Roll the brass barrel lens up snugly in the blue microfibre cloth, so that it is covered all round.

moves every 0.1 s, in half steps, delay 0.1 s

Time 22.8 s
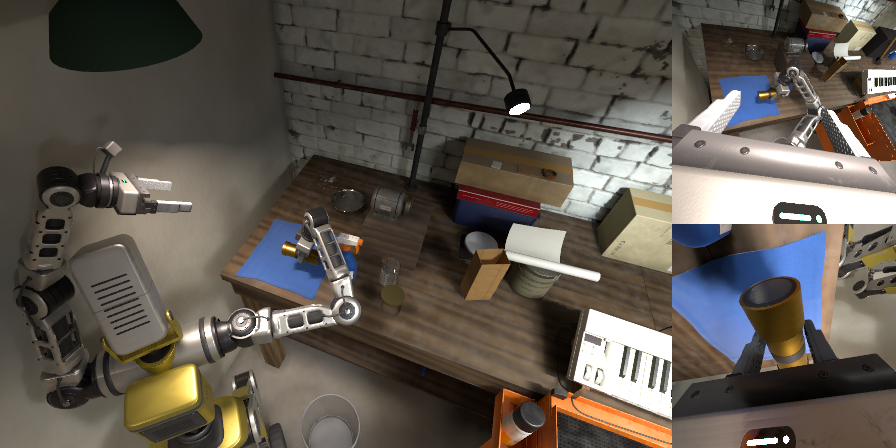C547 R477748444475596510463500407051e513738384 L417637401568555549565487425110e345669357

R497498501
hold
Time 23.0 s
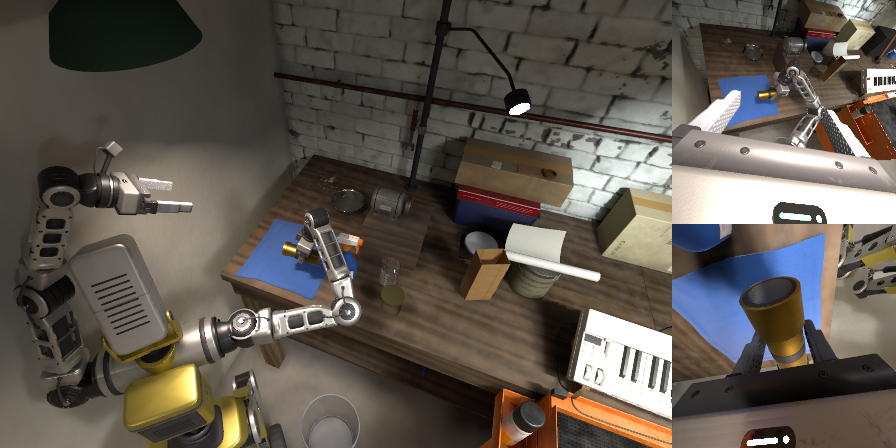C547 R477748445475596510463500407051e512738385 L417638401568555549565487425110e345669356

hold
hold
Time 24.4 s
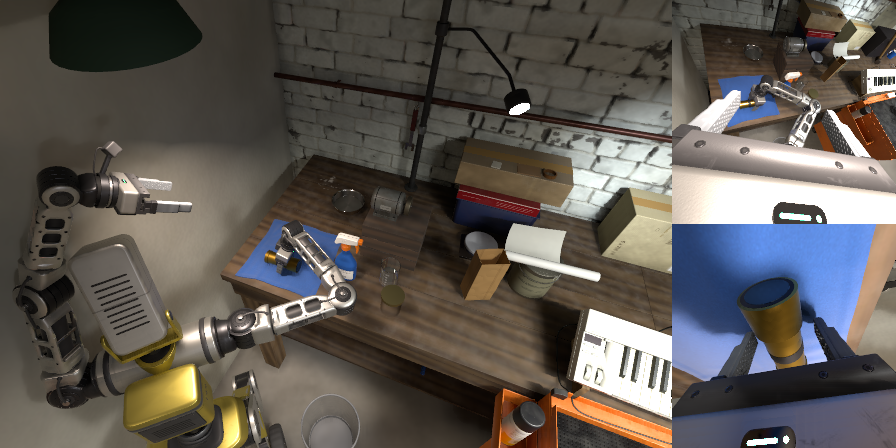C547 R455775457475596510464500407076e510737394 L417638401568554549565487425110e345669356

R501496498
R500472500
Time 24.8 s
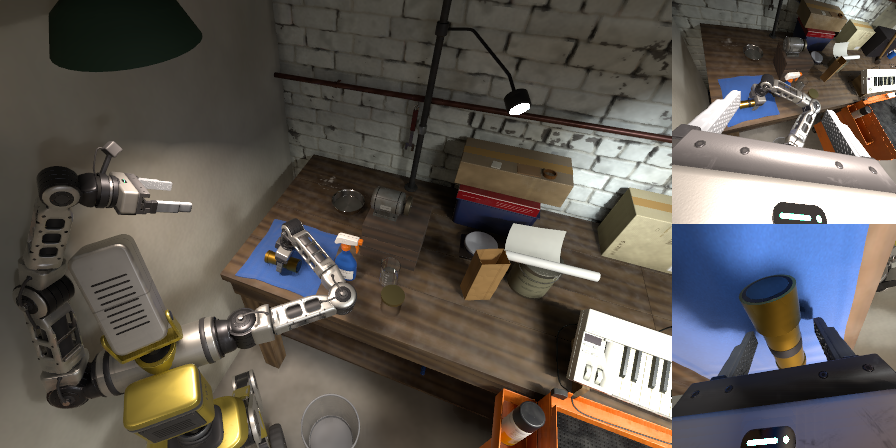C547 R455769457475596510464500407073e510737395 L417638401568554549565487425110e345669357

R491438484498500492485
R482466463493500483500
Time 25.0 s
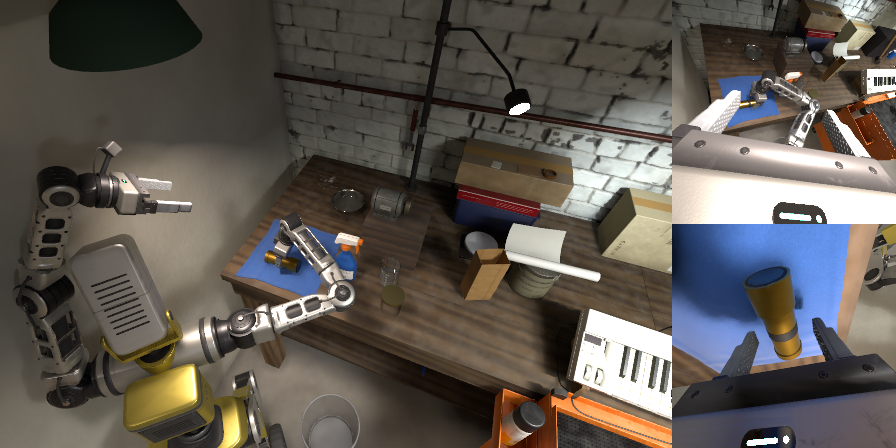C547 R454762455477597509464501407058e509736398 L417638401568554549565487425110e345669357

R471498441489500474486
R466516432489500469500
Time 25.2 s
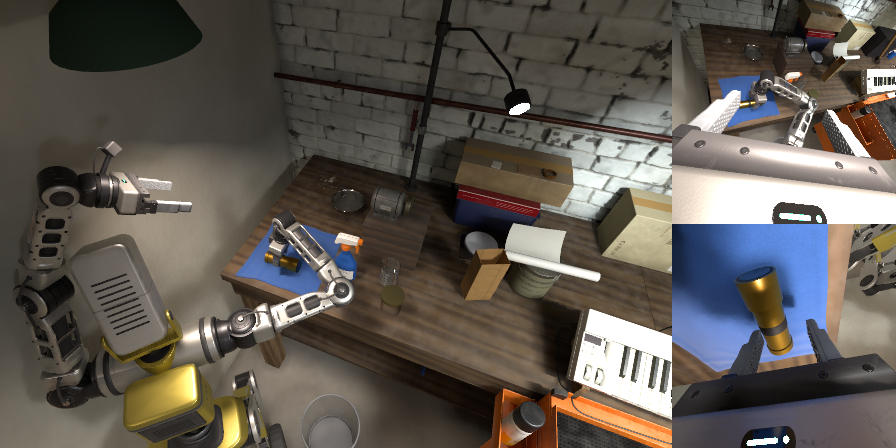C547 R451762449486599506464500407044e507736401 L417638401568554549565487425110e345669357

R469518435488500471500
R481512460492500482500
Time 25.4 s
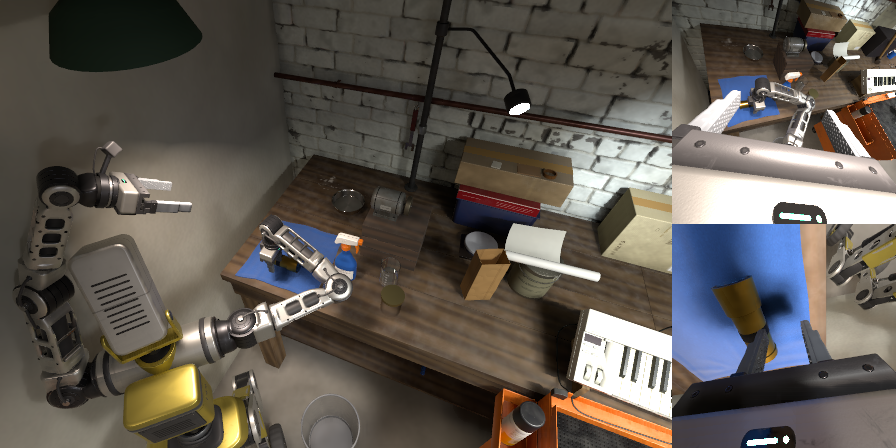C547 R448764442497600502464501407044e505736405 L417637401568554549565487425110e345669357

R492506485
R499502497
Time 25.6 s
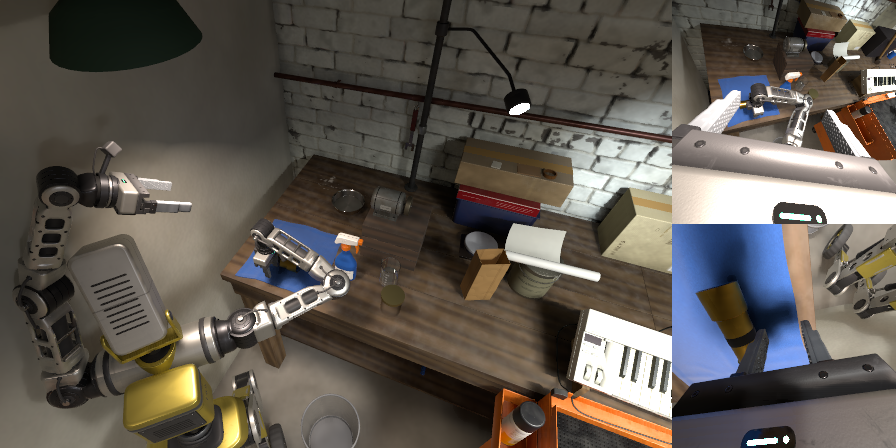C547 R447764440500600501464501407044e505736406 L417638401568554549565487425110e345669357

hold
R500504500
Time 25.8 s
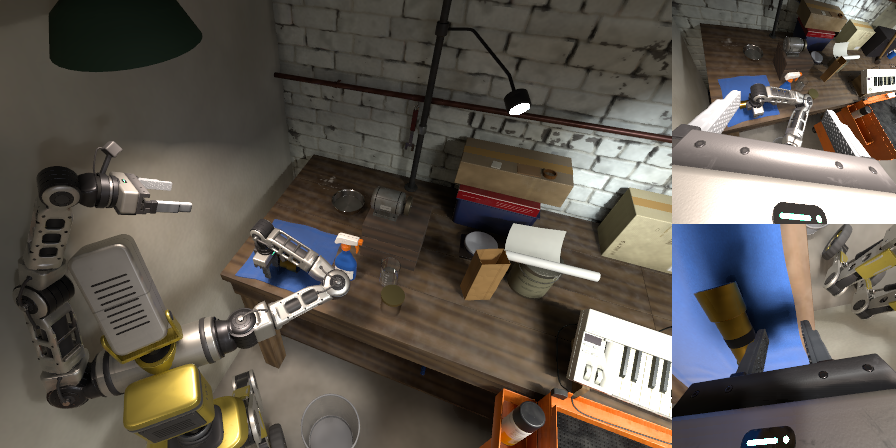C547 R447764440500600500464500407044e505736406 L417638401568554549565487425110e345669356

R500524500
R502548501
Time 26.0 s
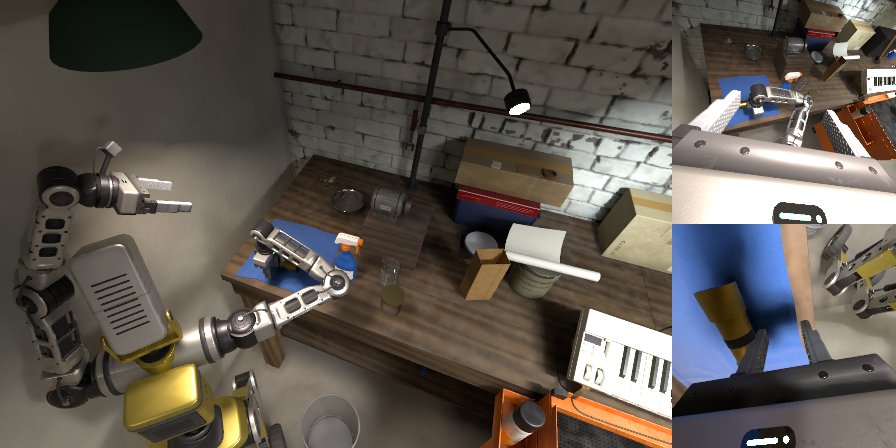C547 R447766440500600500464500407044e505737406 L417638401568554549565487425110e345669356

R502558501
R500554500
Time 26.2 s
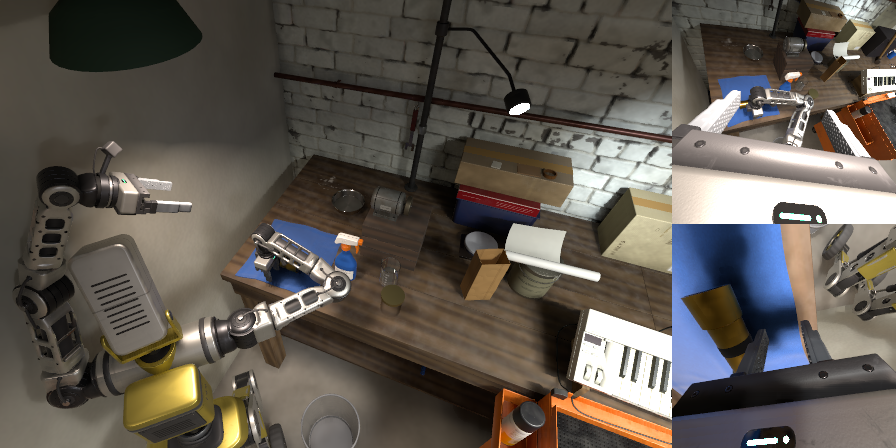C547 R447773440500600500464500407044e506737404 L417638401568554549565487425110e345669356

R500542500
R500530500500500500493
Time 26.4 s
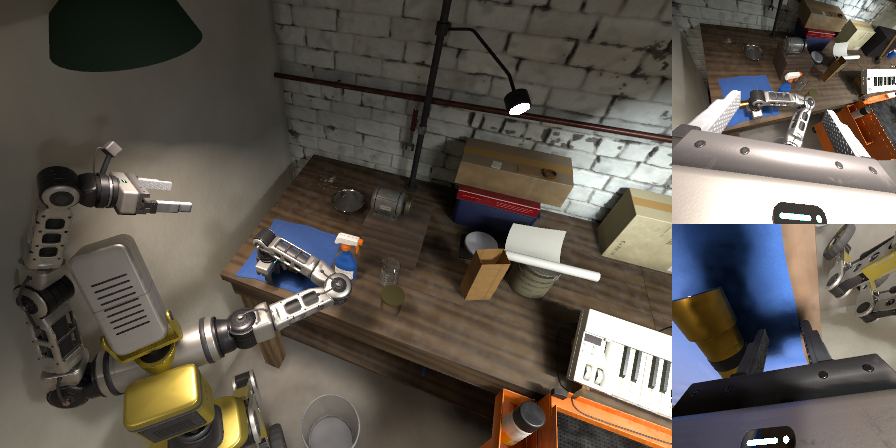C547 R447778440500600500464500407044e507737402 L417637401568554549565487425110e345669356

R500516500
R501506503500500500493
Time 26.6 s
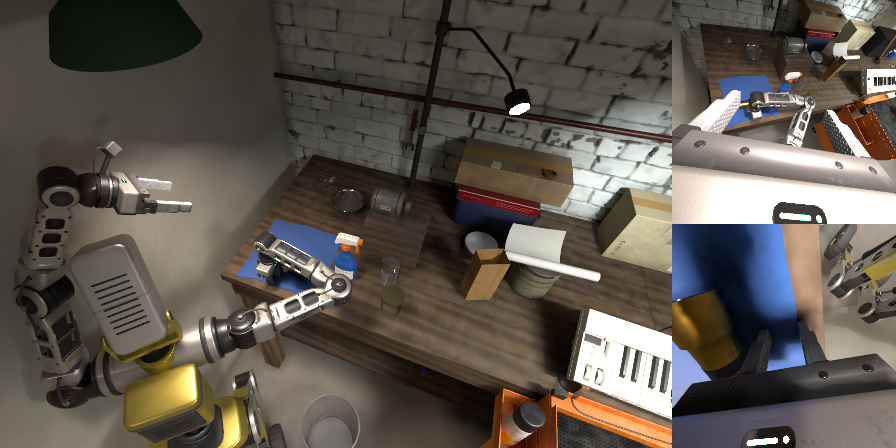C547 R447779440500600500464501407037e507737402 L417637400568554549565487425110e345669356

hold
R501506503497500501493
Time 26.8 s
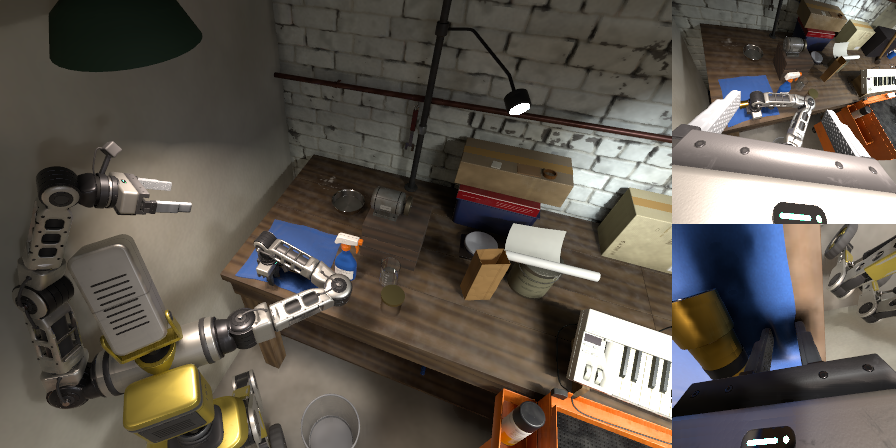C547 R447779440500600500464501407030e507738402 L417637400568554549565487425110e345669357

hold
R501506503500500500493
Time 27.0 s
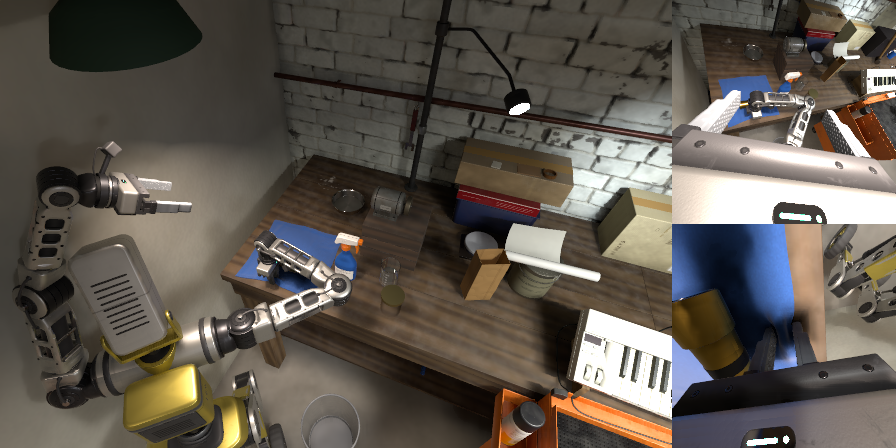C547 R447779441500600500463500407024e507738402 L417637401568554549565487425110e345669357

hold
R502506501500500500493
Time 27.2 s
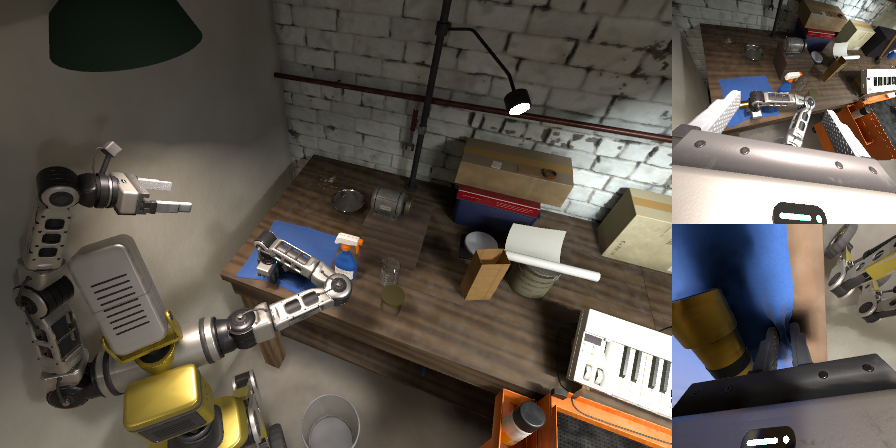C547 R447779441500600501463500407017e507738402 L417637400568554549565487425110e345669357

hold
R501506498498500499496
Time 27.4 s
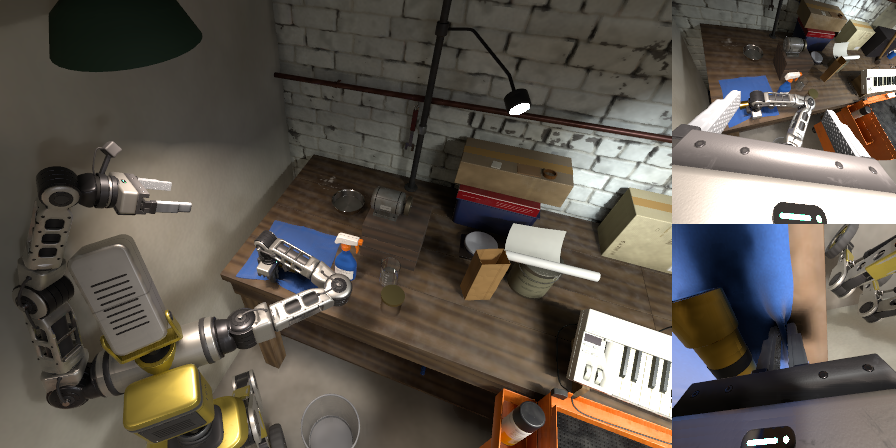C547 R447779441500600501463501407011e507738402 L417637401568554549565487425110e345669357

hold
R500506500497500501497
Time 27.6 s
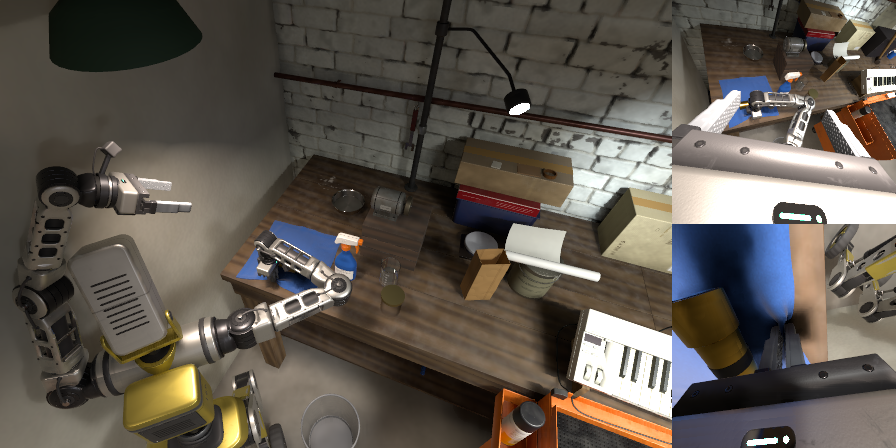C547 R447779441500600501463501407006e507738402 L417637401568554549565487425110e345669357

hold
hold
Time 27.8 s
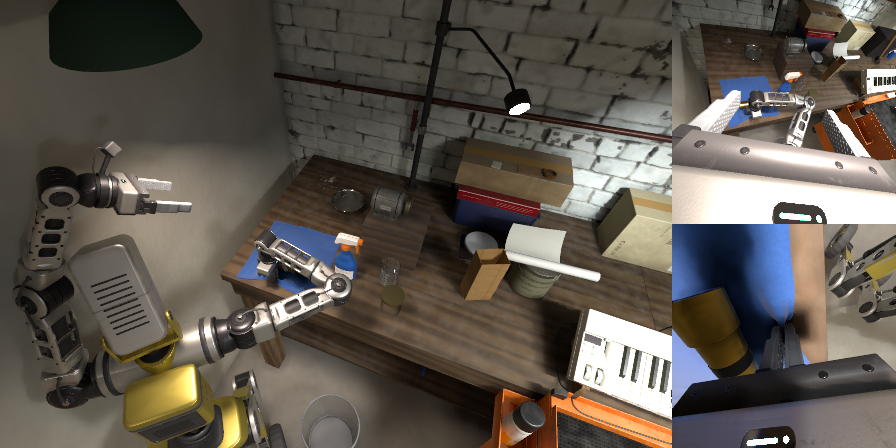C547 R447779441500600500463500407005e507738402 L417637401568554549565487425110e345669357

hold
hold
R502480501500500500504
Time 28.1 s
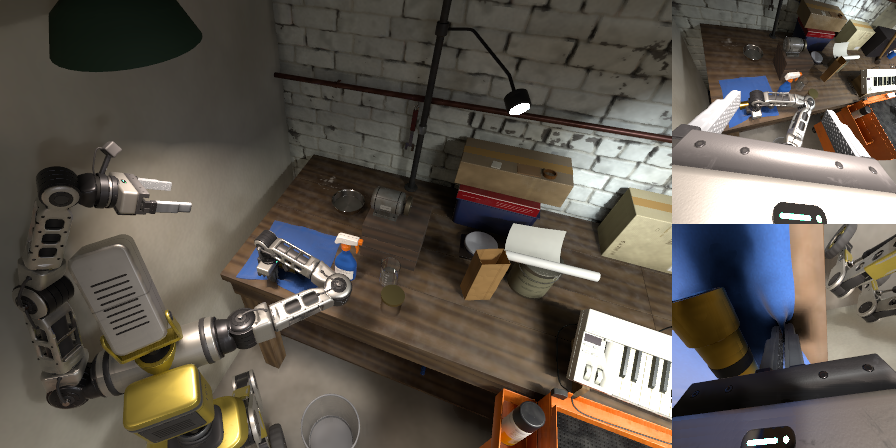C547 R447779441500600500463500407005e507738402 L417637401568554549565487425110e345669356

R503452506
R507438517501500498500
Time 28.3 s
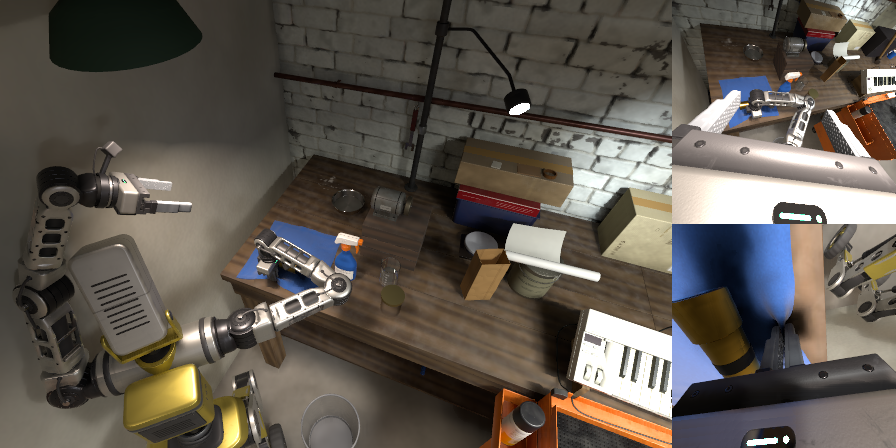C547 R448774442500600500463500407005e506737403 L417638401568554549565487425110e345669356

R512438529
R517446544504500497500
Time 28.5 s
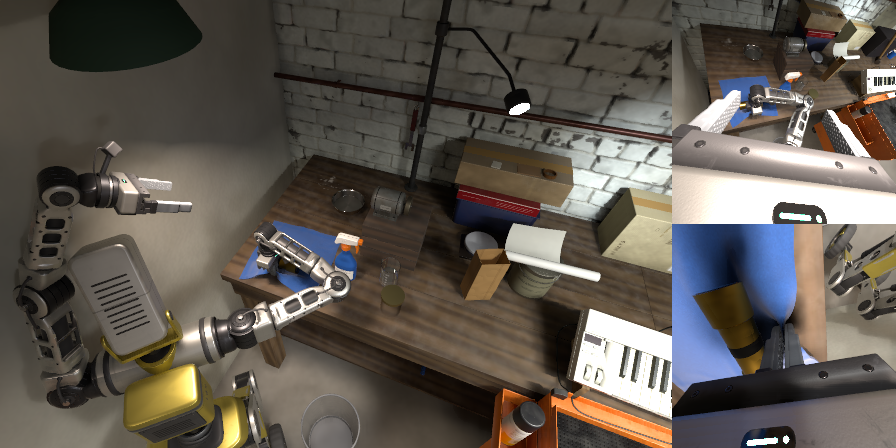C547 R449768445501600501463501407005e505737406 L417638401568554549565487425110e345669356

R520456556505500498500e483492523
R524470565508500498500e484490521
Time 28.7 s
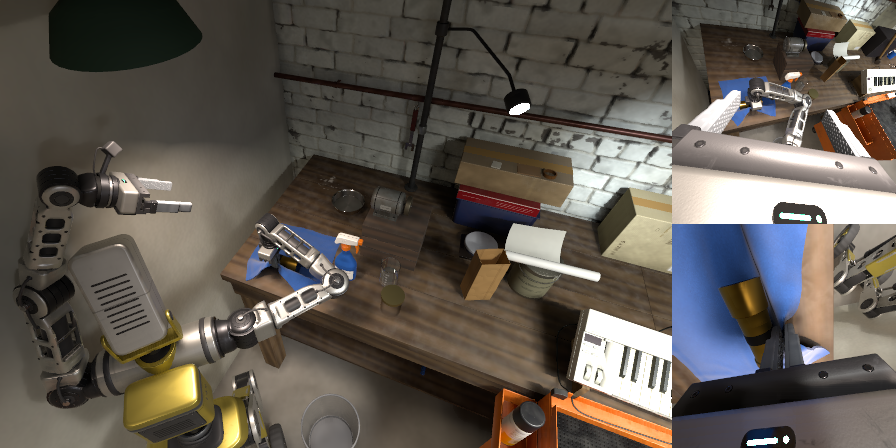C547 R451763451501600502463502407005e503736409 L417638401568554549565487425110e345669357

R525484571508500498500
R527496572506500497500
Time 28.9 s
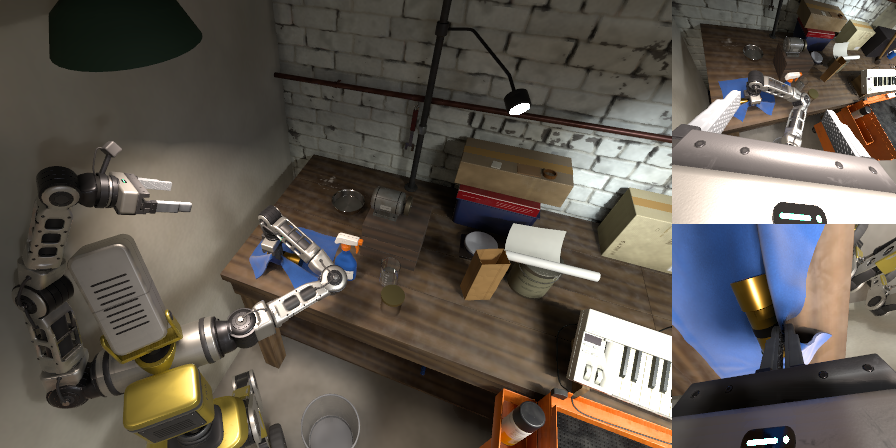C547 R454761458502600505463505407005e502736411 L417637401568554549565487425110e345669357

R527500572505500498500
R527504572505500498500
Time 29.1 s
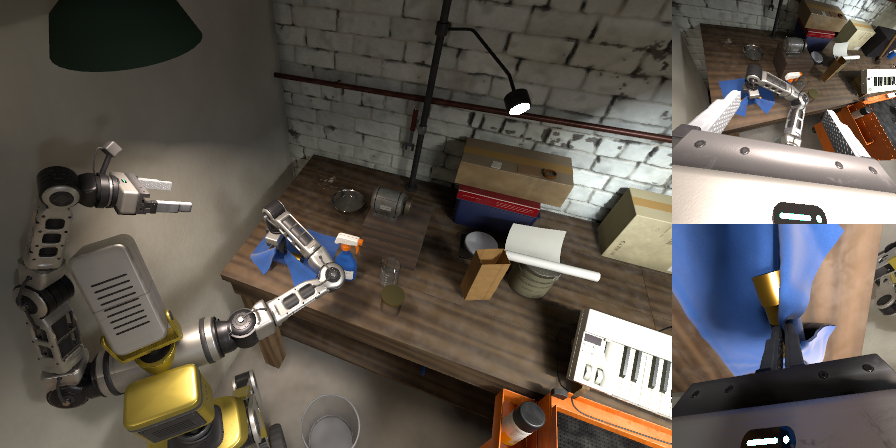C547 R457761466502600506463507407005e500736414 L417637401568554549565487425110e345669356

R527506572506500497500
R524514565
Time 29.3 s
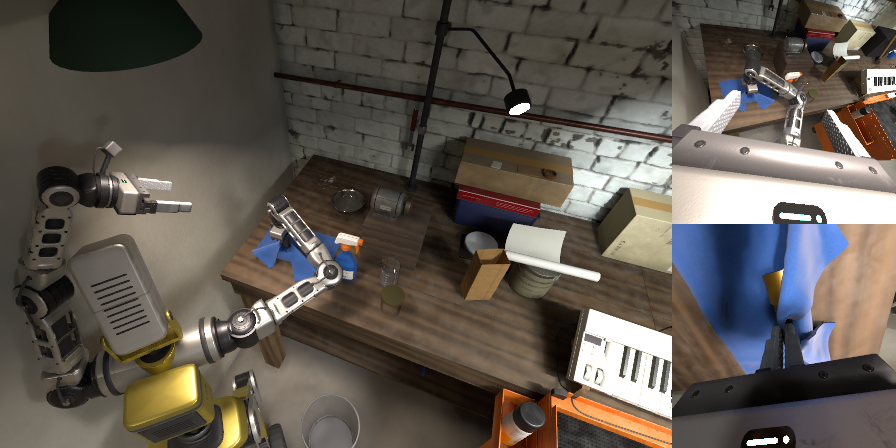C547 R460761473503600508463508407005e498736416 L417637401568554549565487425110e345669356

R520522556
R518528546503500499500
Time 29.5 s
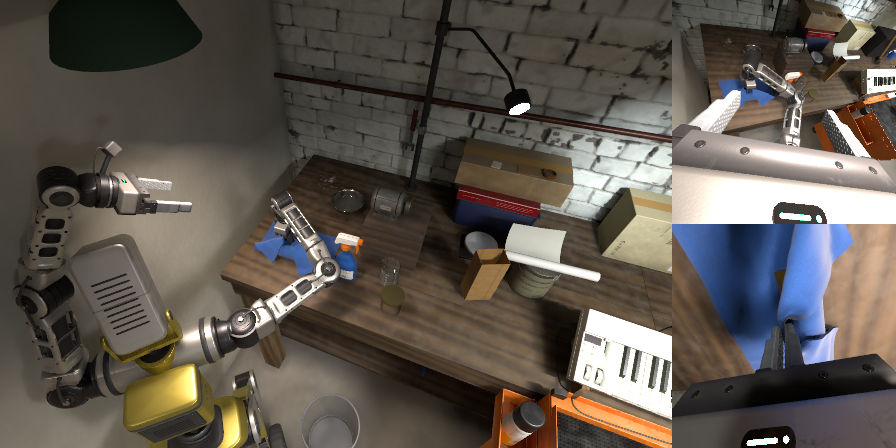C547 R462763479504600508463509407005e496736419 L417637401568554549565487425110e345669356

R515532540
R512534529
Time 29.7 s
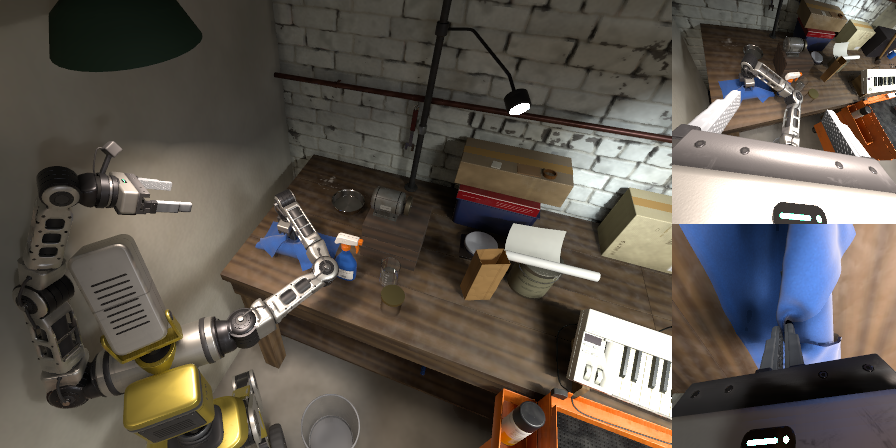C547 R464767484504600509463509407005e495737420 L417637401568554549565487425110e345669356

R507534520
R506534515
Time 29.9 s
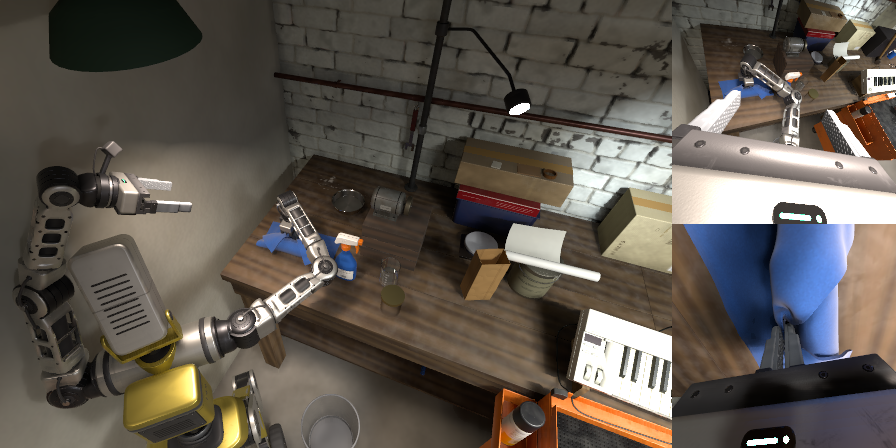C547 R465770486504600509463510407005e495738420 L417637401568554549565487425110e345669357

R503532511502500501511
R503522511
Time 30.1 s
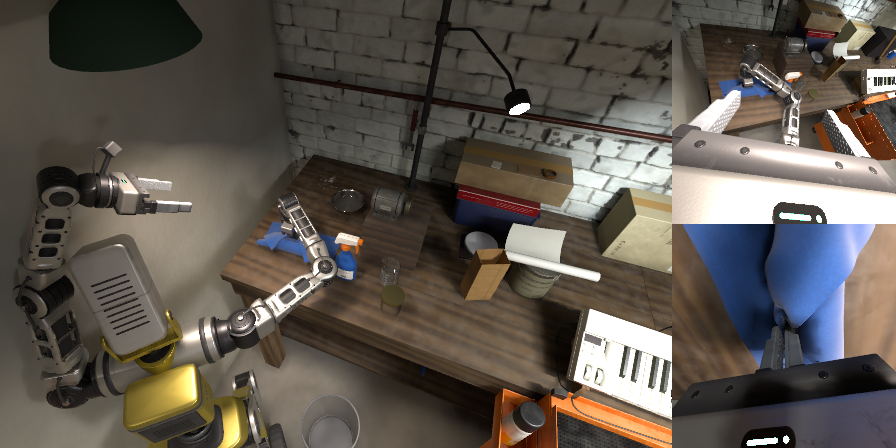C547 R465773487504599510463510408013e495738420 L417637401568554549565487425110e345669357

R506510510500500500508
R504500509
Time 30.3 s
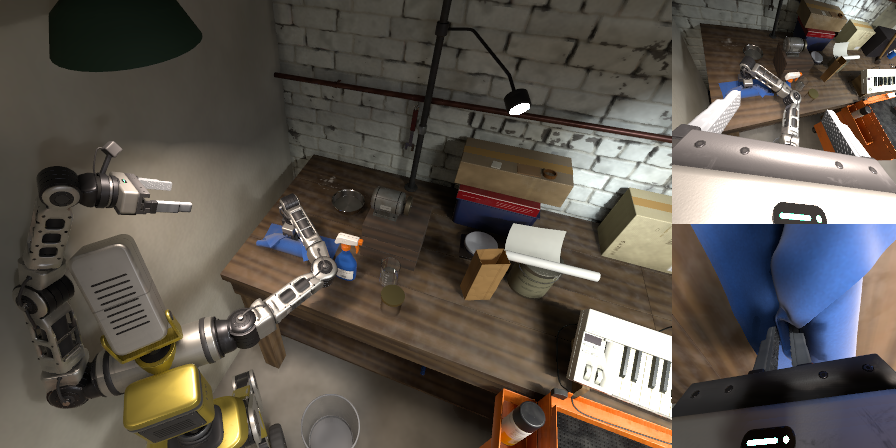C547 R466775489504599509463510407021e495739421 L417638401568554549565487425110e345669357

R501496503501500498507
R502476505504500497500
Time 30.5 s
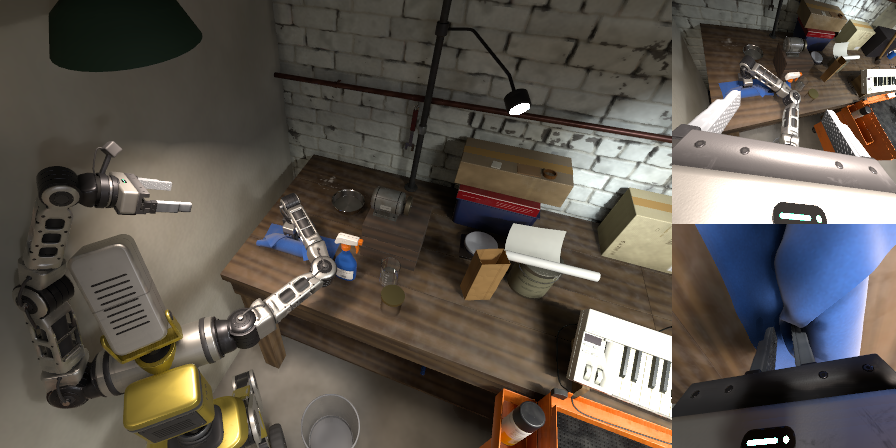C547 R466774489504599510463510408028e494739421 L417637401568554549565487425110e345669357

R502456508509500496509
R502442508519500494500
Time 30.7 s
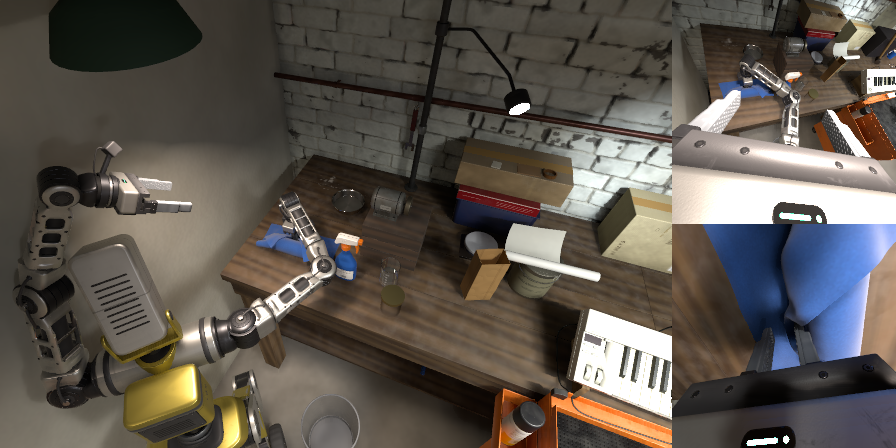C547 R466770490505599513464514408037e494738421 L417637401568554549565487425110e345669357

R501438503528500490509
R499440497532500488500
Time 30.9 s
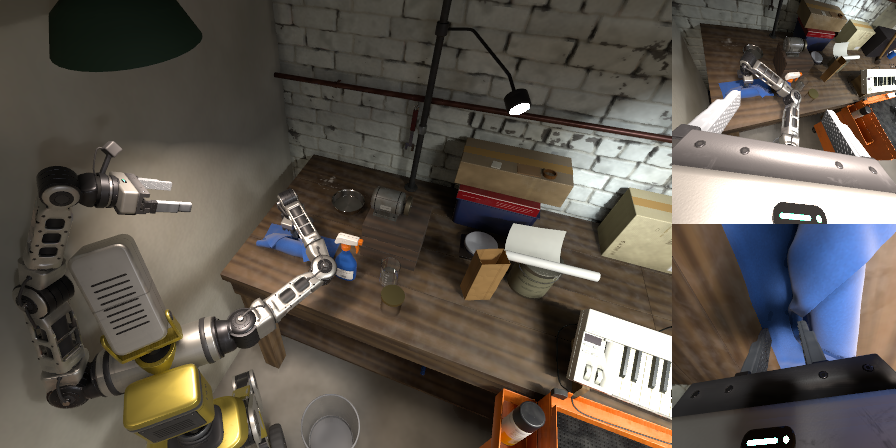C547 R467763490509597522464524410046e495737420 L417637401568554549565487425110e345669357

R498446492532500488511
R496456486533500489500
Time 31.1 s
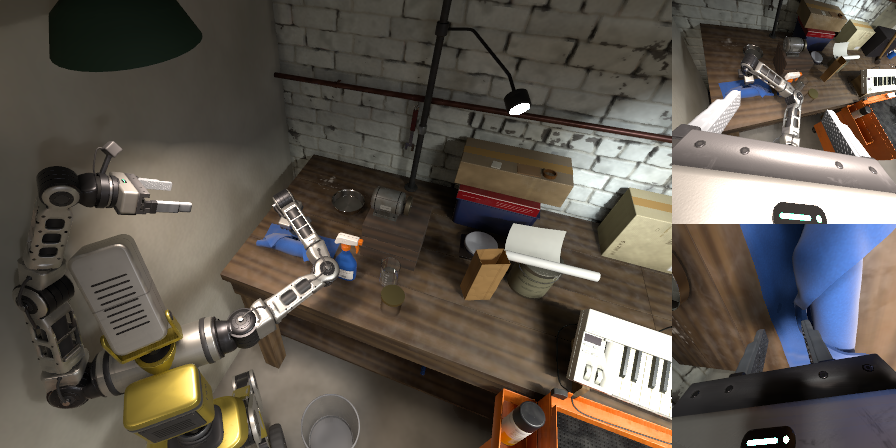C547 R466757490514593534466536413057e497736417 L417637401568554549565487425110e345669357

R493464483533500489512
R492468477532500488500
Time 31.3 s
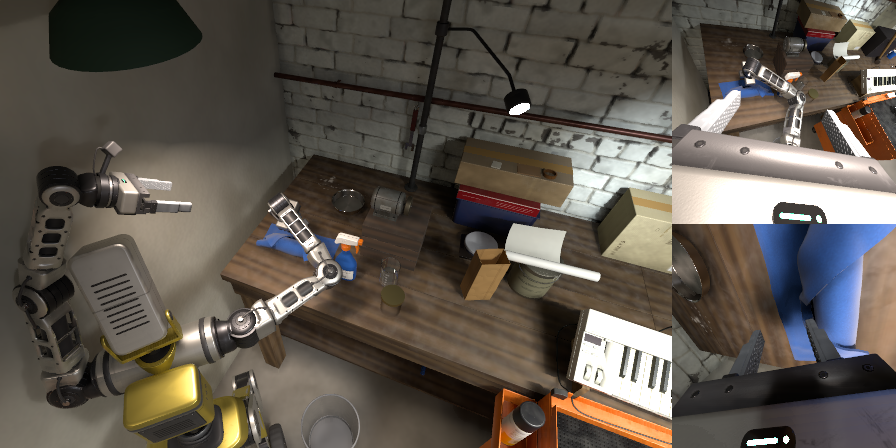C547 R466754488517589543467546417068e499736416 L417638401568554549565487425110e345669357

R490470476533500486511
R489472474534500487500
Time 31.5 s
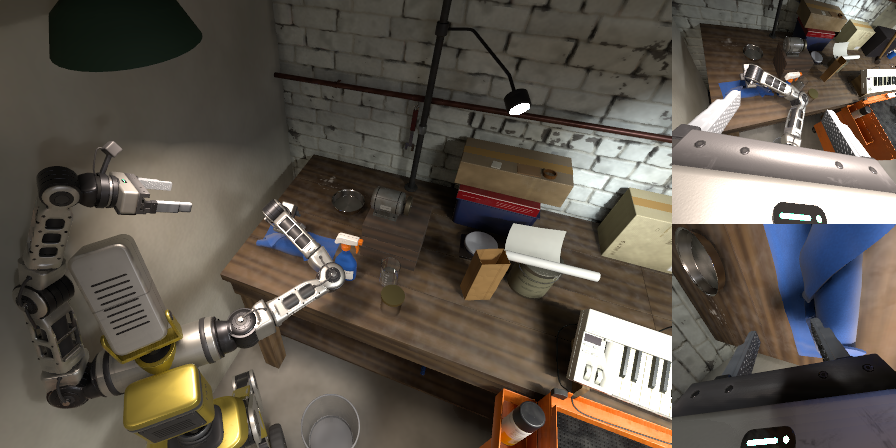C547 R464750485522580556471560426080e502736411 L417638401568554549565487425110e345669357

R491474475531500489500
R494482485517500493500
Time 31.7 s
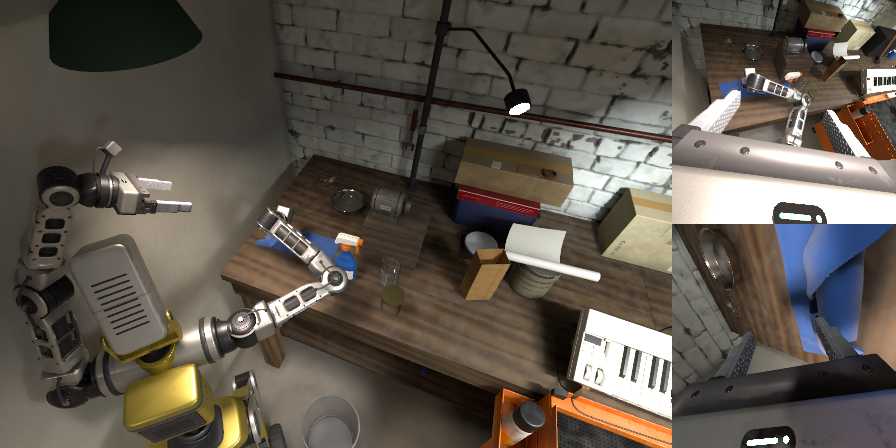C547 R463747482525572565474570433080e504736408 L417637401568554549565487425110e345669357

R497494496505500498500
hold
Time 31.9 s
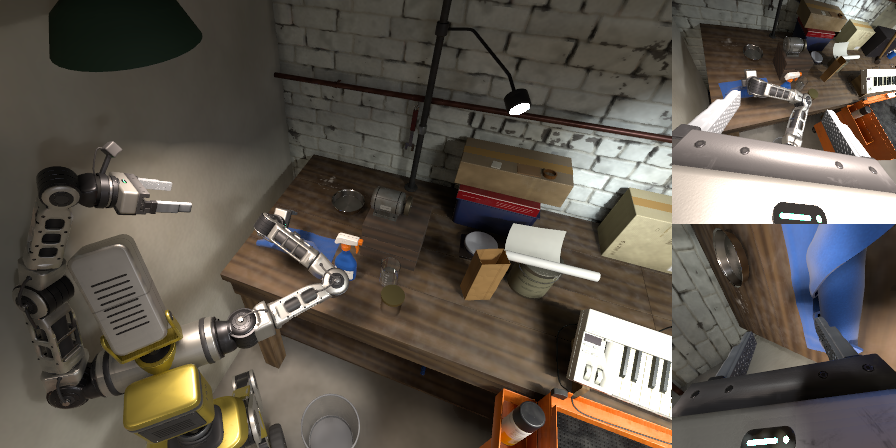C547 R463746482526570567474572435080e504736408 L417638401568554549565487425110e345669357

hold
R498536492504500497500
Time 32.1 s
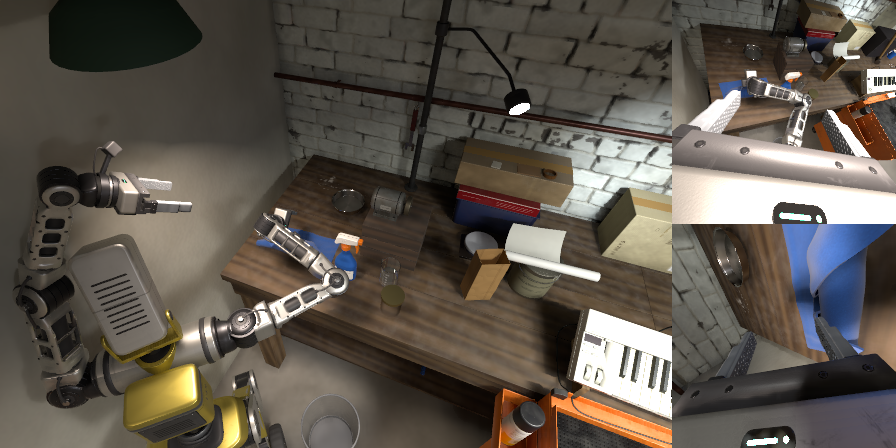C547 R463746482526570567474572435080e504736408 L417638401568554549565487425110e345669357

R496566486506500497500
R499562493
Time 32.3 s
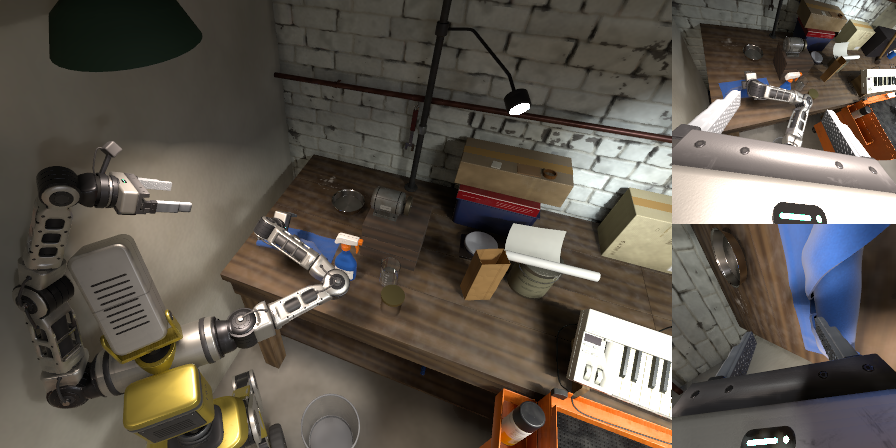C547 R463753480527568569475574437080e506737405 L417638401568554549565487425110e345669357

R503536504504500497500
R503512511515500494500
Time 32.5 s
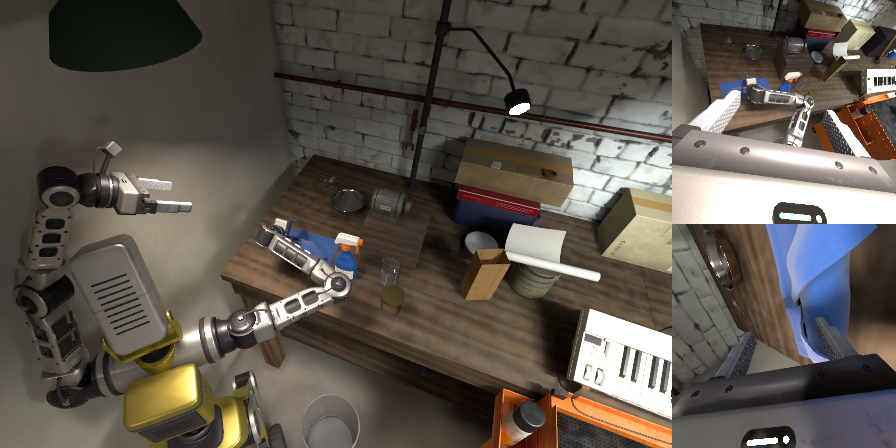C547 R463757481528566570476575438079e506737403 L417637401568554549565487425110e345669357

R503496511525500491500
R507492517532500488500
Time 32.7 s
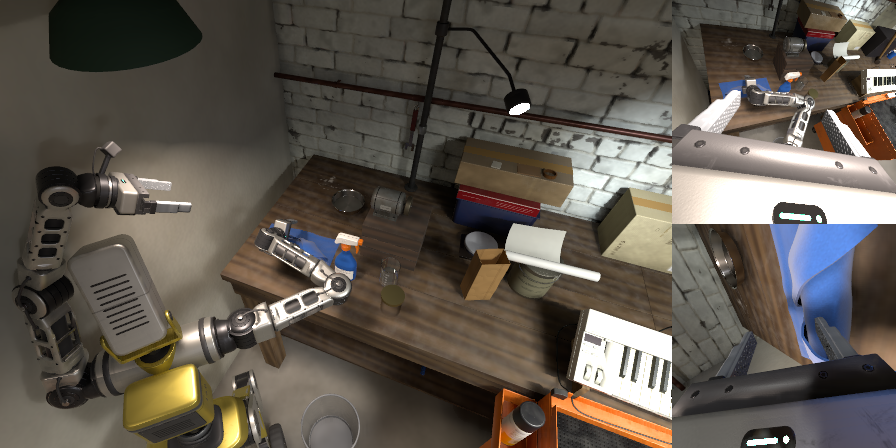C547 R463756481530559575478581445079e507737402 L417637400568554549565487425110e345669357

R511492526534500487500
R512496532534500487500
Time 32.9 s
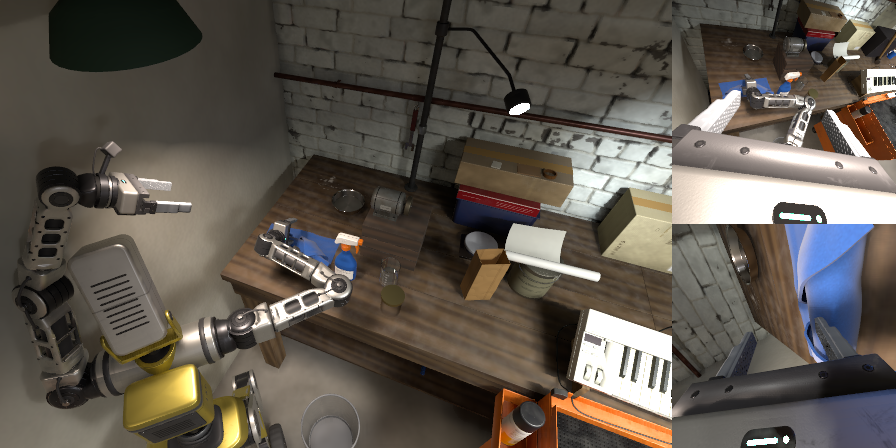C547 R464754484532547582483588456079e507738401 L417637401568554549565487425110e345669357

R514500537529500488500
R518504546518500492500
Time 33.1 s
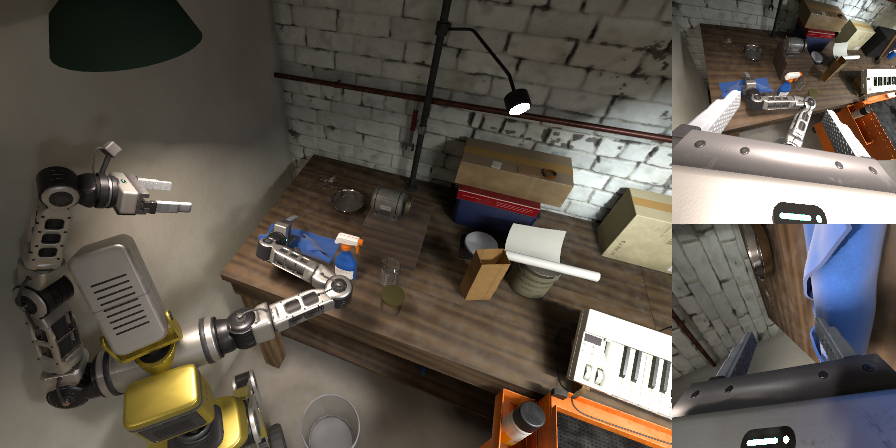C547 R465754488534536587487593467079e507738401 L417637401568554549565487425110e345669357

R521508557
R524510561
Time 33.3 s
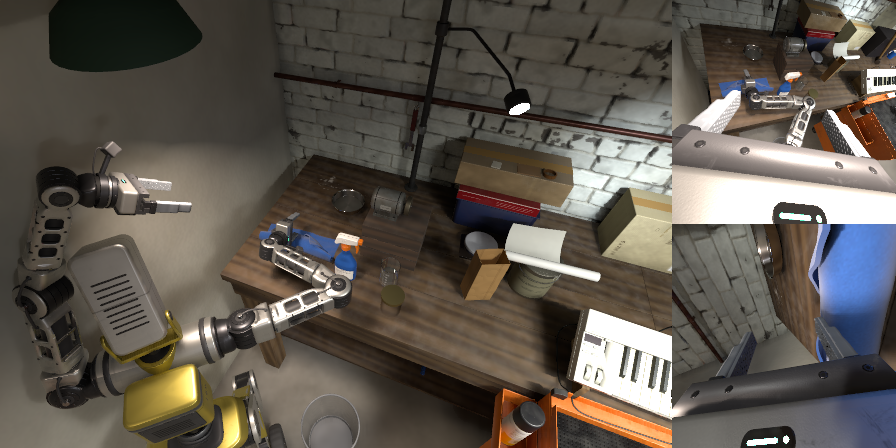C547 R467754493535532588488595470079e507738402 L417637400568554549565487425110e345669357

R526514562500500500500
R526516562
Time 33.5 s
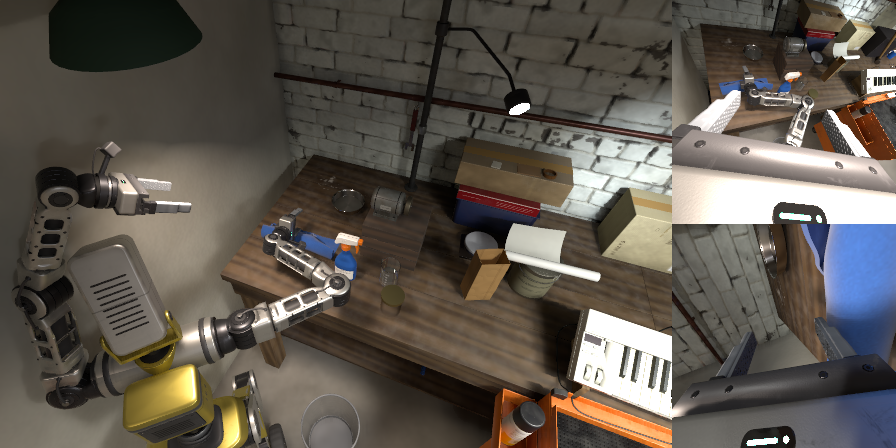C547 R470754499535532588488595470078e506739404 L416637400568554549565487425110e345669357

R523518562501500498500
R524520561504500497500
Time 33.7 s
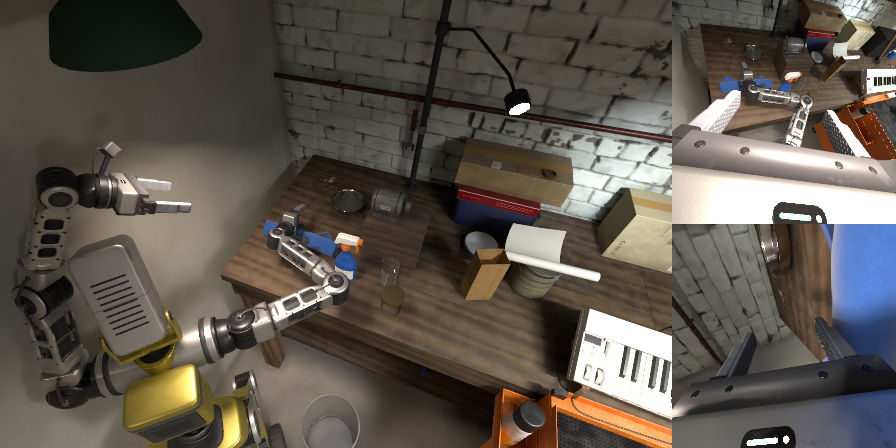C547 R472754506535532588488595471079e505740406 L417637400568554549565487425110e345669357

R523518558505500498500
R520516547504500497500
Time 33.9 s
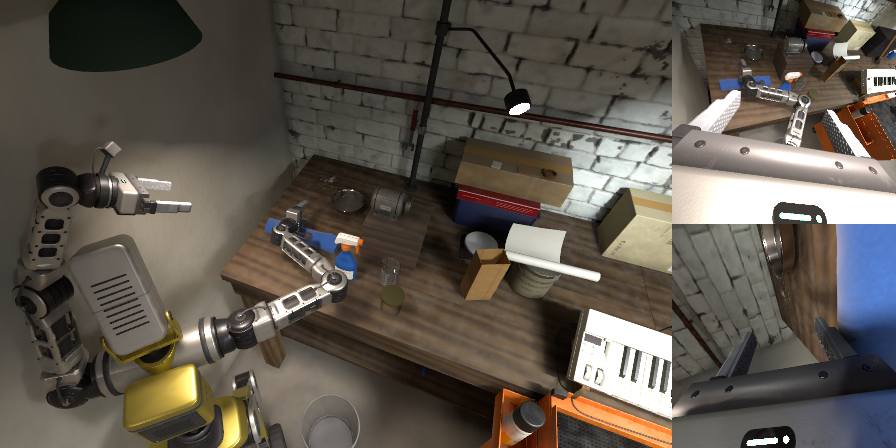C547 R475755512535530589489595473079e503740409 L416637400568554549565487425110e345669357

R516514538504500497500e490492515 Le501500498
R511514533e490480515 Le501500498
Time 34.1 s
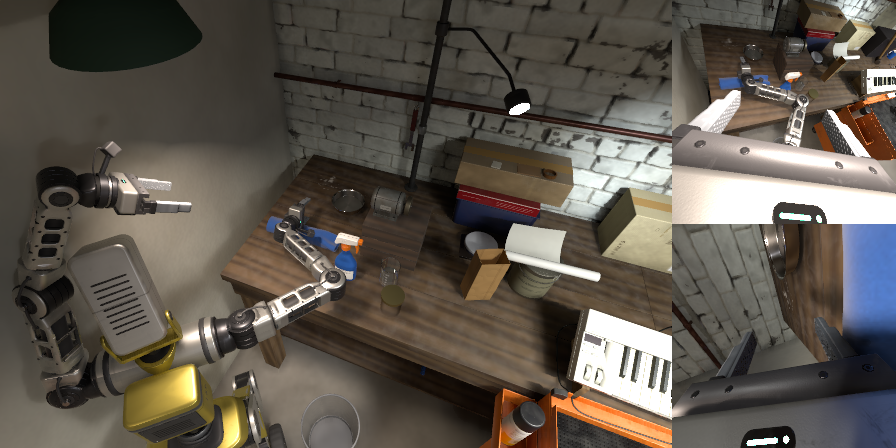C547 R476756516535529589489596473078e502740410 L417637401568554549565487425110e345669356

R513512534504500497500e490472515 Le499500497
R514514537504500497500e487468516
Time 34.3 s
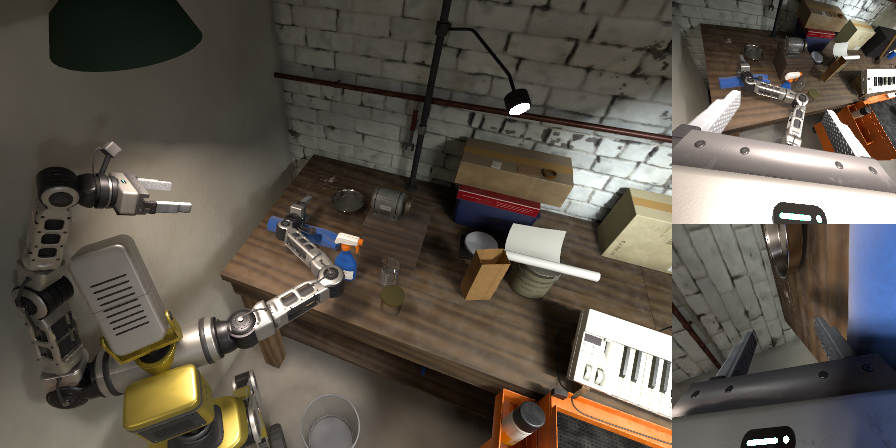C547 R478756519535528589490596474079e501737412 L417637400568554549565487425110e345669356

R514514537505500498500e485464519 Le501500503
R516514538e480460521
